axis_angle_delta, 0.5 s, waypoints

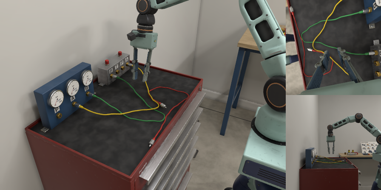R 571 -79 105, -3 26 -96, 100 8 -1, 32. Base. Camera 100 759 646, 40 -73 -55, -88 -48 0

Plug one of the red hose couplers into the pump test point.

position: -5.7 1.1 -1.2; rotation: 0.01 0.00 1.00 34.1
base: 0.0 0.0 0.0
